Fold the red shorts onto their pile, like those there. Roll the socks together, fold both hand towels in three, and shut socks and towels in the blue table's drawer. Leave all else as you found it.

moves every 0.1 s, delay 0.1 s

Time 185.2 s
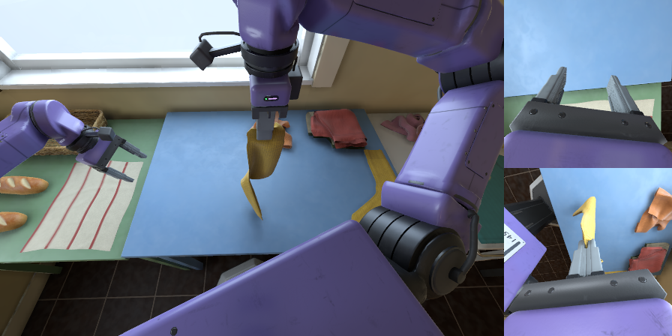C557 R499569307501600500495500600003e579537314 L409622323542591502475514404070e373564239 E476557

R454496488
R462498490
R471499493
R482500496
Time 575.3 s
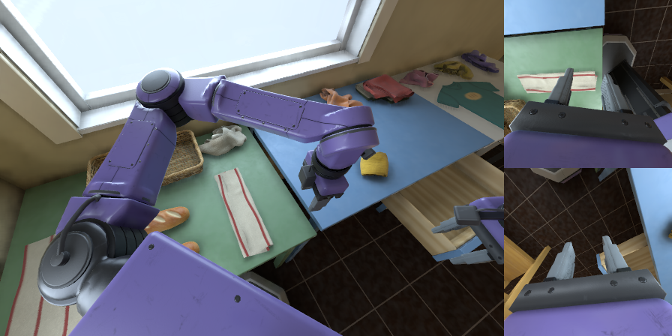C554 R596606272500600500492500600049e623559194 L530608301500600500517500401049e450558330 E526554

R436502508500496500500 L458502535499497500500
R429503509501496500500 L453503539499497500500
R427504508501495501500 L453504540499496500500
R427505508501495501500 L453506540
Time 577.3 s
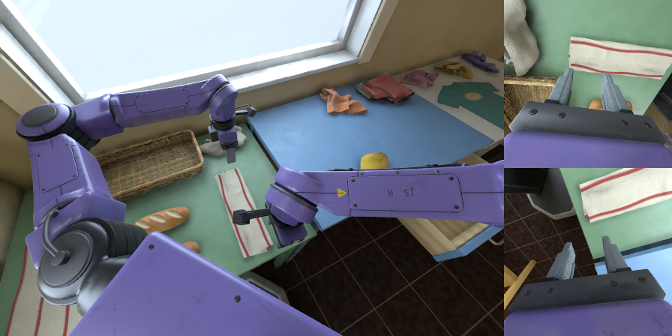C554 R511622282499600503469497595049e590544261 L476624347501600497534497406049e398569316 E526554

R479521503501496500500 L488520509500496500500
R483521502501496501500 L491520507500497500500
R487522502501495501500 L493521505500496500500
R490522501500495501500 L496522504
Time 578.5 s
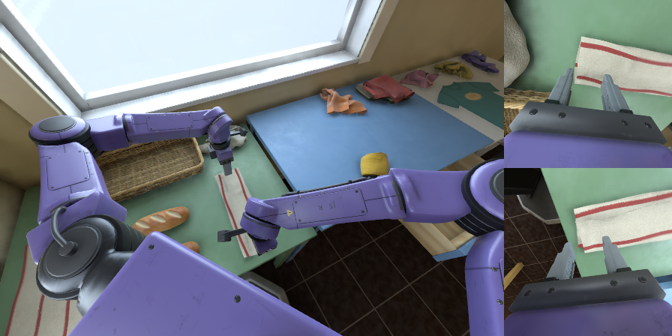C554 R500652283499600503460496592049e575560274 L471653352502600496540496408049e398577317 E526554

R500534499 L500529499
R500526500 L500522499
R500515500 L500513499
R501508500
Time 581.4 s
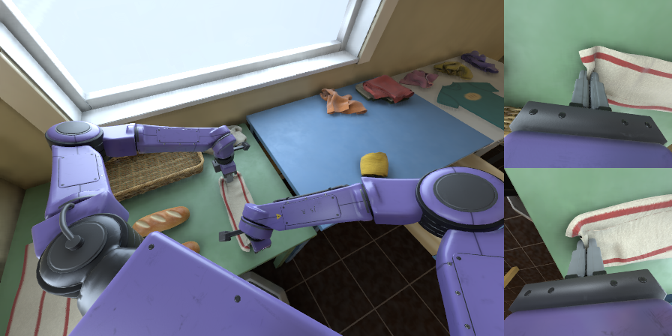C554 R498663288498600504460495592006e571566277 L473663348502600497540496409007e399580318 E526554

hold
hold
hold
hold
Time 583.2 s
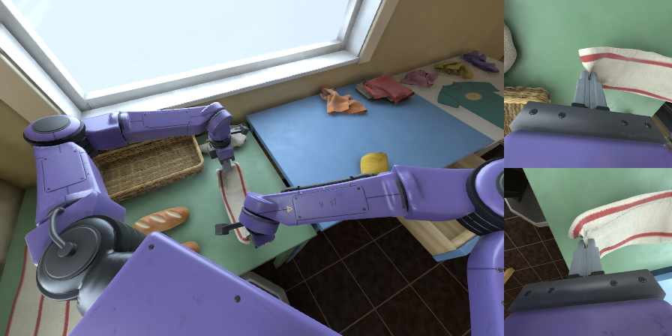C554 R498643289495599512460487591003e577554272 L473643346505599489540487409003e396574315 E526554

R500491500 L500490500
R500495500
hold
hold
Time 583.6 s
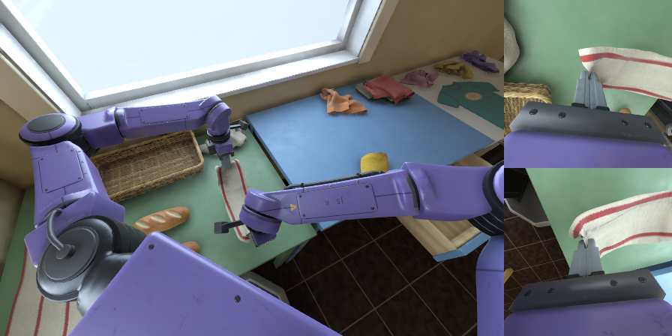C554 R498640289494599512461487591003e578553271 L473640346506599487540486409003e396573315 E526554

hold
R501500500 L501500500
R504499502 L504500501
R508499504 L509499503
R515498506 L515498506
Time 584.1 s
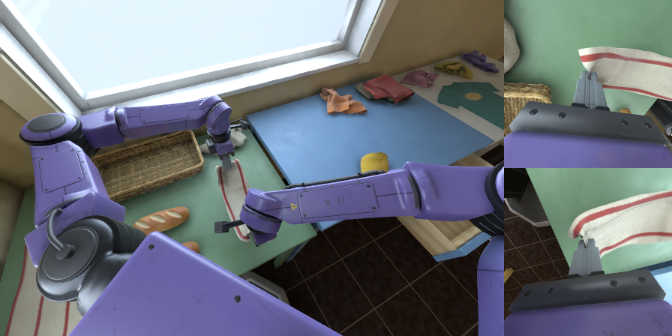C554 R499640289494599512461486591003e579553271 L474639347506599487540486409003e397573316 E526554

R521497508 L521497509501500500500
R526496510 L526496511
R529496512499500499500 L529496513502500501500
R531496513 L531496513e527501517
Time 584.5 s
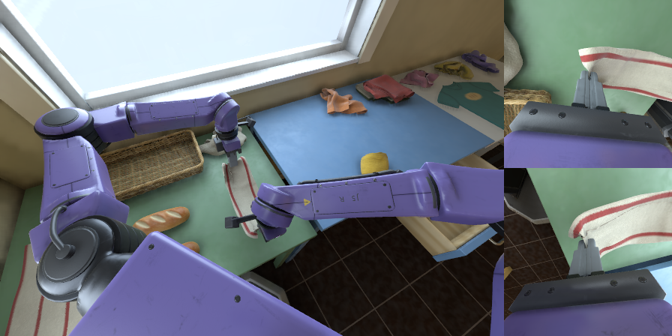C554 R505639292494599512461486591003e583552269 L480639349506599488540487409003e401573319 E526554

R532497514498500499500 L532496513
R532497514 L532497513501500500500
R532498513499500499500 L532497513
R532499513499500499500 L532499513502500500500
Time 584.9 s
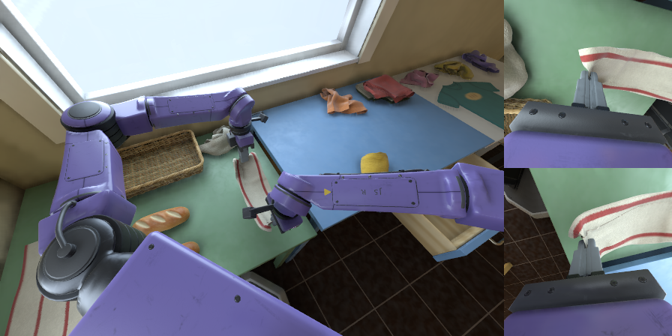C554 R516637297495599510460488591003e592551264 L491637354505599489540488409003e413573326 E526554

R532499513 L532499514
R533499514499500499500 L533500514
R535500515 L534500515501500500500
R537501516499500499500 L537501516
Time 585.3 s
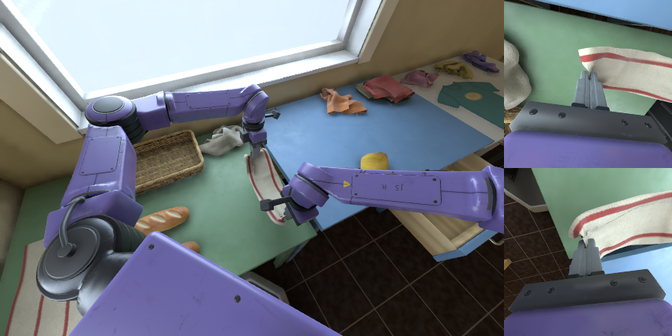C554 R525637301496599510460490591003e596551260 L500637358504599490540489409003e420572329 E526554

R539502517 L539501517501500500500
R540502517 L541502517
R541502518 L541502517502500500500
R541503518499500500500 L541503517
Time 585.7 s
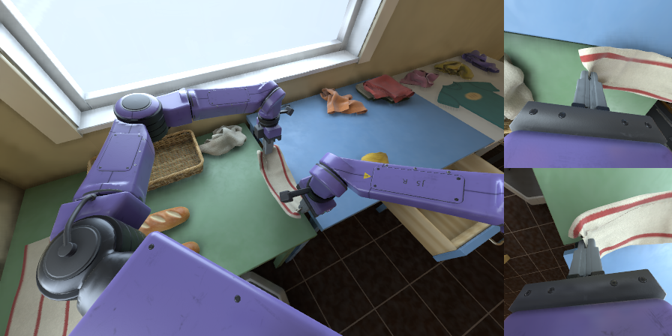C554 R539638307496600509460491591003e603552255 L514638364504599491540490409003e437573332 E526554

R540503517 L540503517
R538504516499500499500 L538504516
R535505515 L535505515501500500500
R531505514 L531506513502500500500
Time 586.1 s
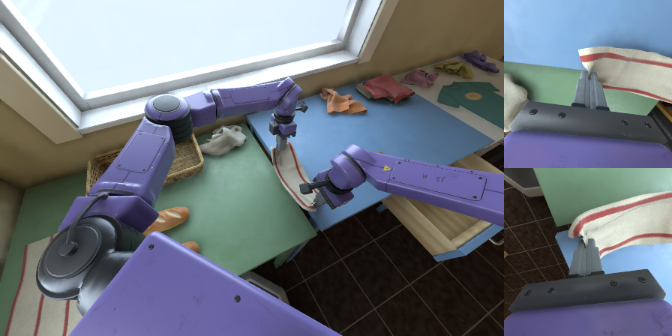C554 R550639312496600508460492591003e606553252 L525639369504600491540491409003e449574332 E526554

R527506512499500499500 L527506512
R522506509 L522506510
R517508507 L517507507501500500500
R511510504 L510511505501500501500
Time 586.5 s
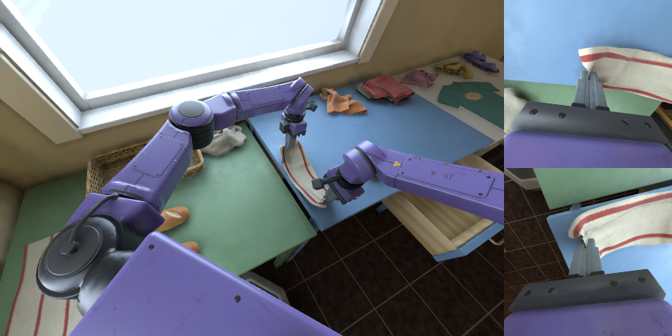C554 R559641316497600507460493591003e608555250 L534641373503600493540492409003e464576329 E526554

R506515502499500500500 L505515503502500501500
R502521500 L501521502
R500526499499500499500 L500526501
R500525499499500499500 L500526501501500500500
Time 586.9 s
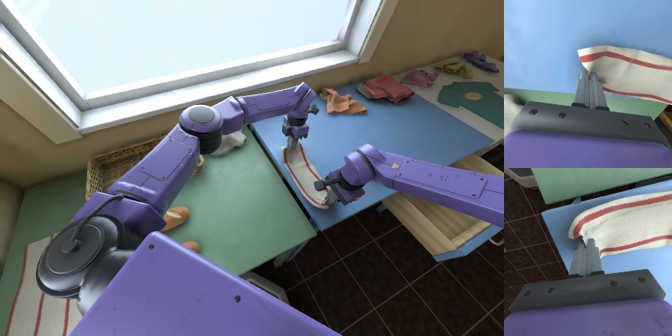C554 R561647316497600506460494591003e608558252 L535647374502600494540494409003e467579328 E526554

R500521499 L500522500
R500514499 L500514500
hold
hold
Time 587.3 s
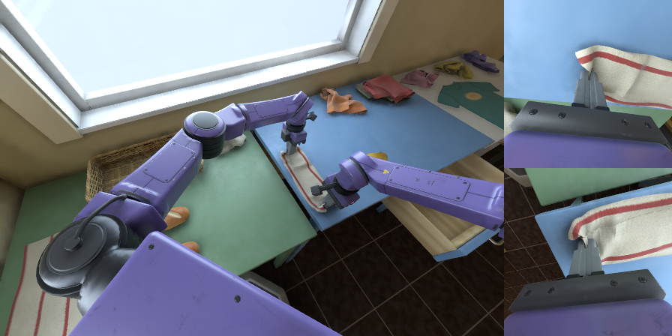C554 R560652316498600505460495591003e607560253 L535652374503600495540494409003e468582327 E526554

hold
hold
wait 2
R501500499 L499500502
R502498498 L499498504
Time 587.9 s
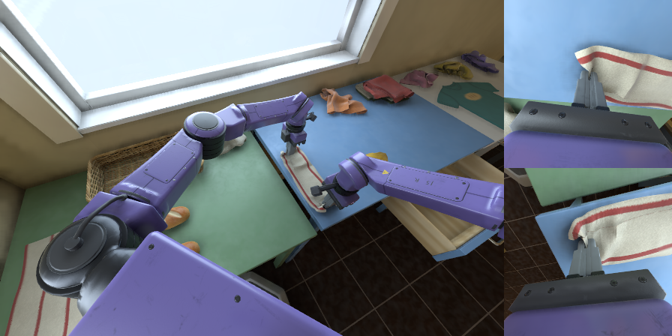C554 R561652316498600505460494591003e607560254 L536652374503600495540494409003e468582328 E526554

R502498496 L498498505
R502499495 L498498505
R502500496 L498500504
R501501497500500500511 L498501503500500500511
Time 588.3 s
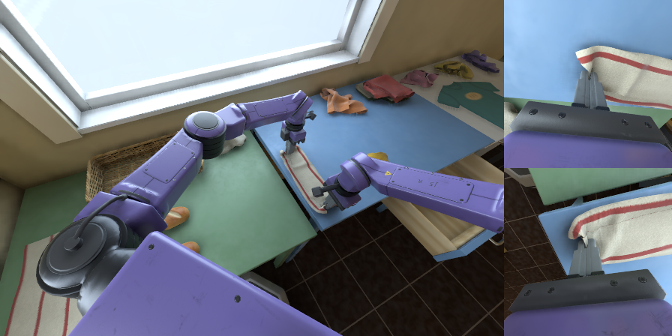C554 R561652314498600505460495591003e608559252 L535651375503600495540494409003e468581327 E526554

R502501496499500500500 L498502504501500501500
R502501495498500500510 L498502506502500501516
R503501493 L497500507
R503500492499500499512 L497499507501500500512
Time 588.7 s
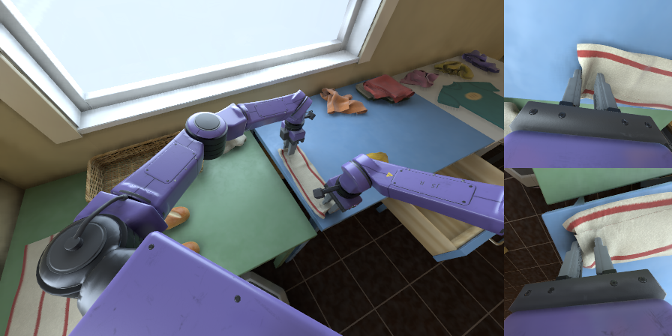C554 R562652313498600504460496592024e609559251 L534652377502600496540496408024e469582327 E526554

R503500492 L496499508
R503499492500500500508 L497500508500500500507
R503500493500500500500 L497500508
R503500493 L498500506
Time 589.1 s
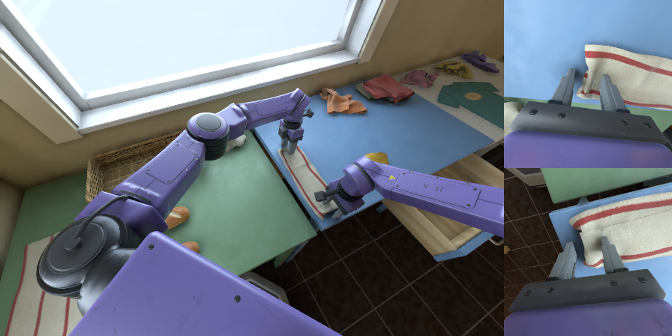C554 R563652310498600503460496592044e610559250 L533652379502600496540496408043e470582326 E526554

L498500504
R501499498
R500496500 L499496501
R500491500 L500491500
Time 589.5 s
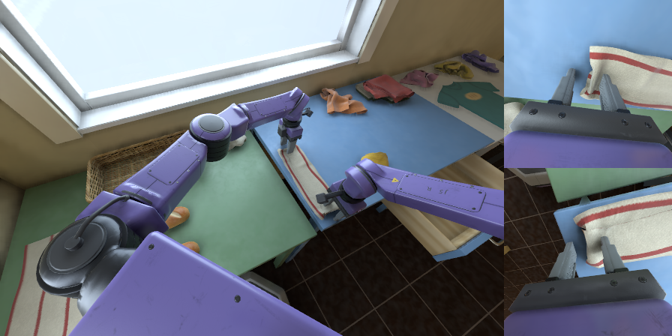C554 R563652309499600503460496591044e610559249 L533652380502600496540496408043e471582326 E526554

R500484500 L500484500
R500478499 L500478499
R499474499 L499473499501500500500
R497471499499500500500 L498471498
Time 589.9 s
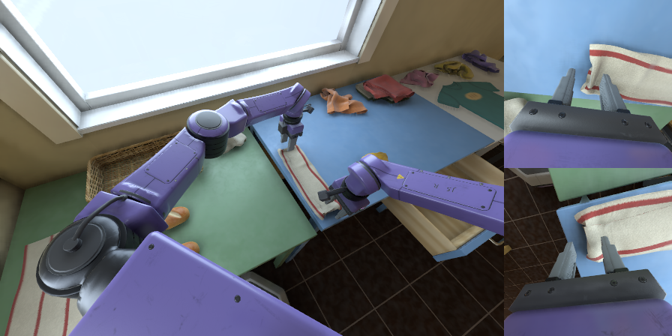C554 R563647309499600503460496592044e610557248 L533647380502600497540496408043e470580327 E526554

R494470499 L495469497501500501500
R491469498498500499500 L493470495501500501500
R488470496 L490470492
R485471496498500499500 L487471490501500501500
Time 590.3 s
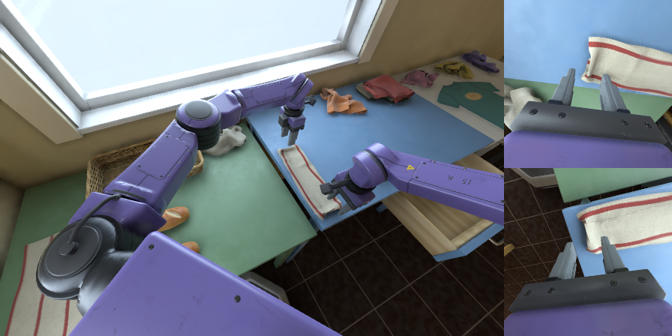C554 R561636309499600502460498592044e610551246 L531636379501600498540498408043e464573329 E526554

R482473495 L485473488
R482476495 L485475488501500500500
R484480496499500500500 L486480490501500500500
R487485497 L489485491
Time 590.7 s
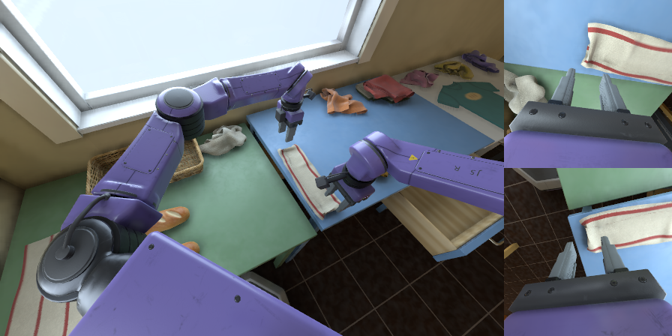C554 R556628307500600501460499592044e608547246 L526628375501600500540499408043e455568331 E526554

R492491498 L493491494
hold
hold
hold
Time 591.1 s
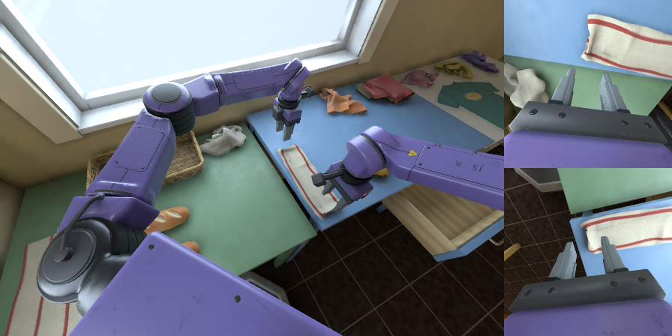C554 R554626307500600500460500592044e607546247 L524626374501600500540500408043e452566331 E526554

hold
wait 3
L501499500
hold
hold
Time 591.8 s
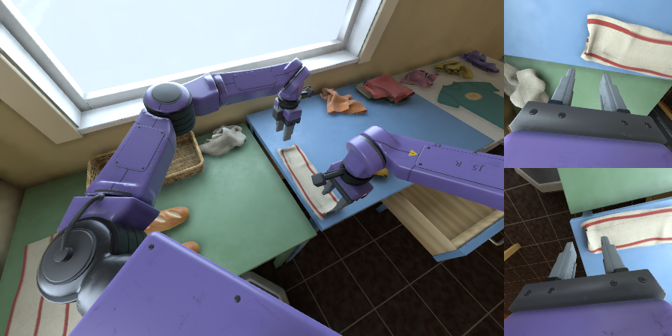C554 R554626307500600500460500592044e607546247 L525626374500600500540499408043e452566331 E526554

L500500500
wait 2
L495500503501500501500
L489499507501499501500
L481498512502499501500
L474498516502498501500
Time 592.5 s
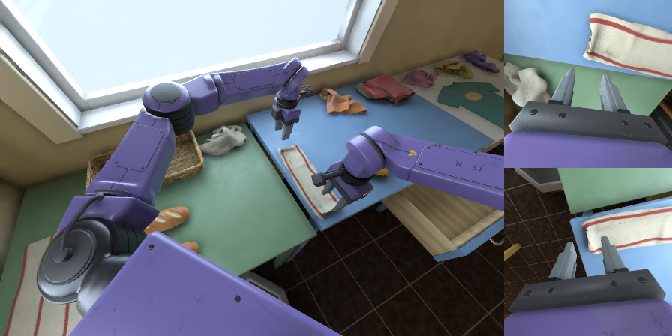C554 R554626307500600500460500592044e607546247 L522626375500600501541501409043e451566331 E526554

L468498519503498501500
L464498521503498501500e476502502
L462498522503498501500
L462499522503498502500
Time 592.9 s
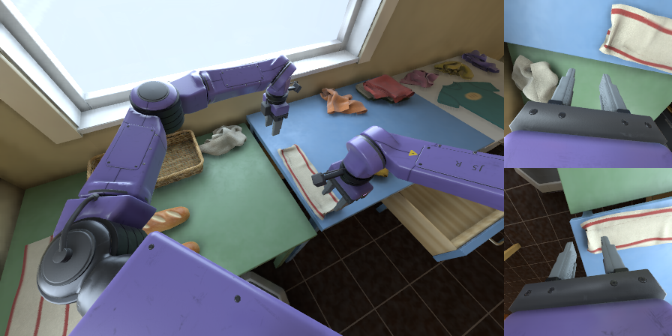C554 R554626307500600500460500592044e607546247 L512625382499600504543504410043e444566332 E526554

L462500522503498502500
L462500521503498502500
L462501521504499502500
L462502520504499502497
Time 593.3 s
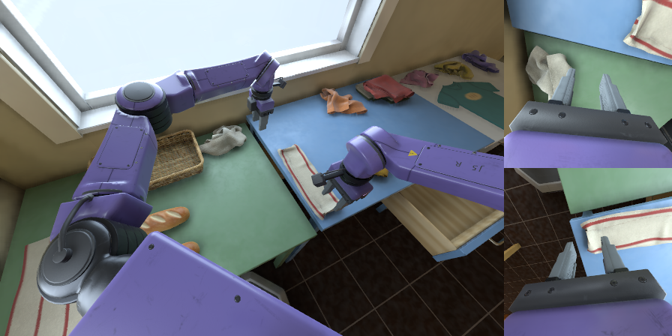C554 R554626307500600500460500592044e607546247 L501625388497600507544507411043e438566331 E526554

L462506520504499502500
L462510519503500502500
L463515518503500502500
L463518517503500502500
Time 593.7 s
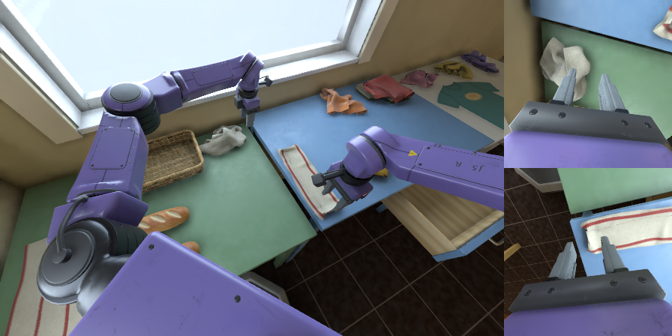C554 R554626307500600500460500592044e607546247 L489627394495599511544512411040e432566331 E526554

L465520516504500502500
L468520515
L474517512503500501500
L480513509502500501500
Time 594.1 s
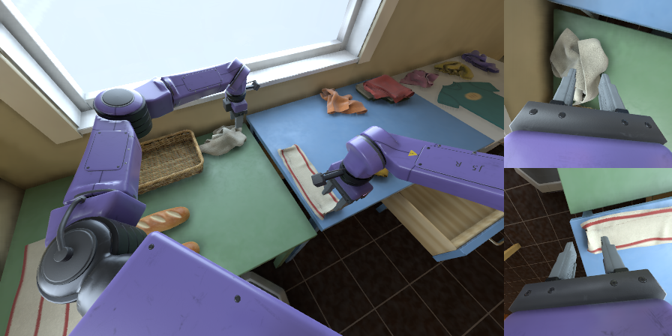C554 R554626307500600500460500592044e607546247 L477634400493599514544516412040e425569330 E526554

L488509505
hold
hold
hold
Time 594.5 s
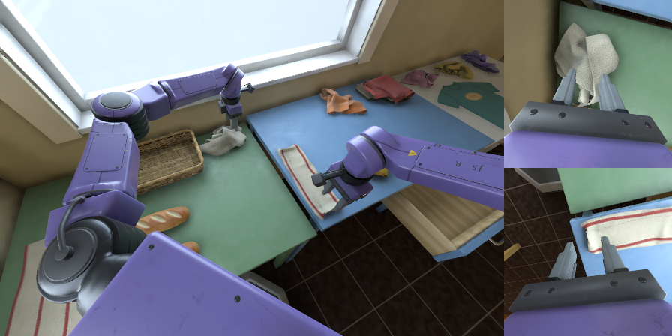C554 R554626307500600500460500592044e607546247 L474636401492599515544517412040e424570330 E526554

hold
L501501502
L504504504
L507508507499500499500
L509511509498500499500
L510514511498500499500
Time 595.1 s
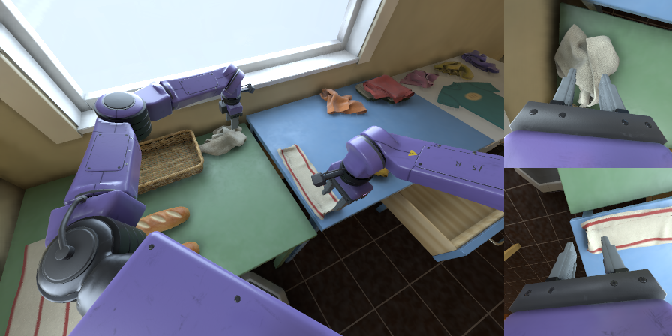C554 R554626307500600500460500592044e607546247 L475638402493599515544516412040e427571330 E526554

L511516511498500499503
L510517511498500499500
L509519509498500498500
L507519507497500498500
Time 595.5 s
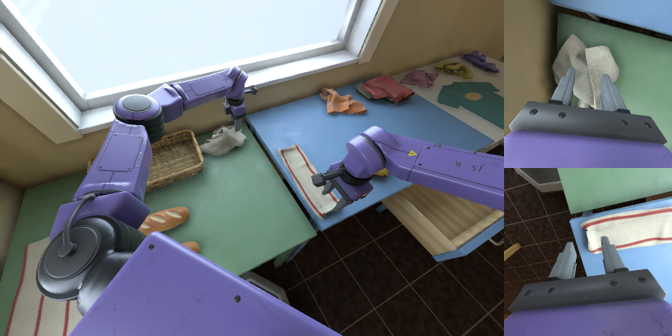C554 R554626307500600500460500592044e607546247 L478643406494599512544514411043e435575332 E526554

L506520506
L505520504
L503521503
L502522501
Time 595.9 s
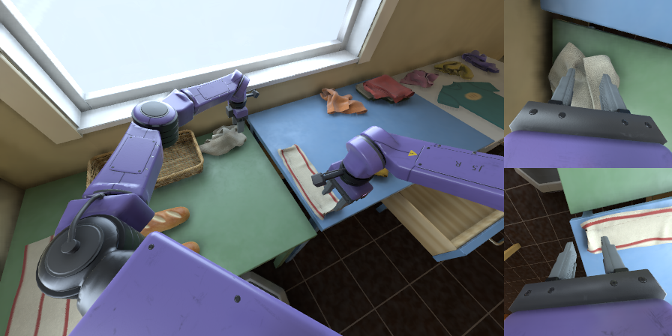C554 R554626307500600500460500592044e607546247 L480649408495599510544511411043e441579332 E526554

L501522501
L501522501
L500520501
L500517501500500500500
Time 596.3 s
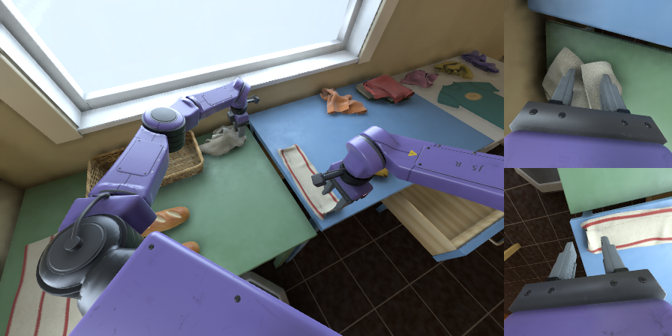C554 R554626307500600500460500592044e607546247 L481656408495599510545511411043e444583332 E526554

L500513500
L500508500
hold
hold
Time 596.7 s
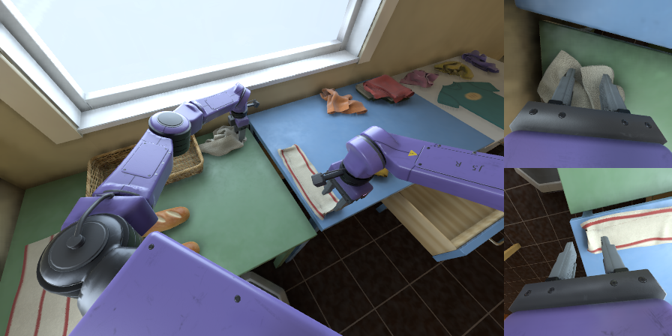C554 R554626307500600500460500592044e607546247 L481660408495599509545511411043e445585331 E526554

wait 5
E492498
E474494
E447488
E417481
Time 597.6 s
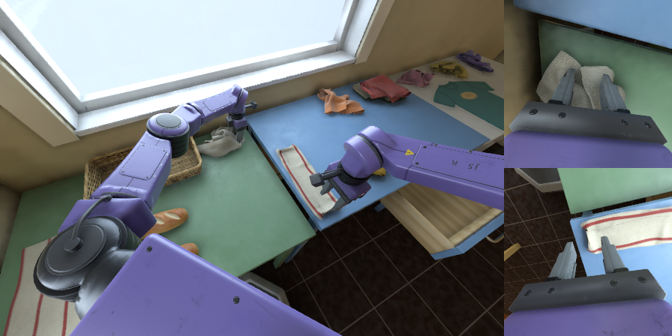C554 R552626308500600500457500590044e606546250 L476660408495599509547511412043e442585330 E524554

E388474
E363468
E344463
E330459
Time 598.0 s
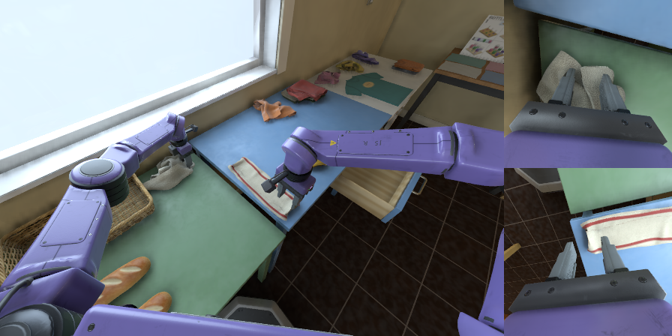C547 R509629324499600500421500561044e584548297 L396663377491599506582511444043e402587293 E497548

E323458
E323458
E331460
E345463
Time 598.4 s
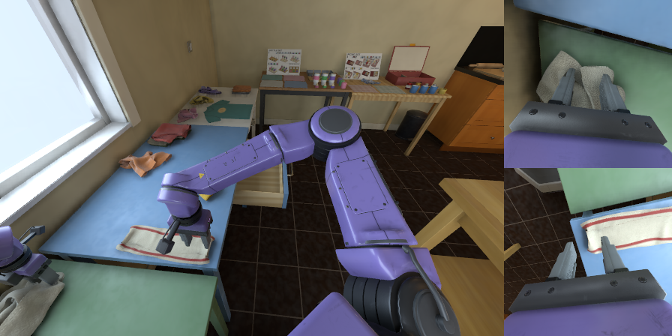C539 R449632311500600500400500502044e526552334 L326666288489599500599511503043e381591223 E461539

E365468
E391474
E421481
E453489
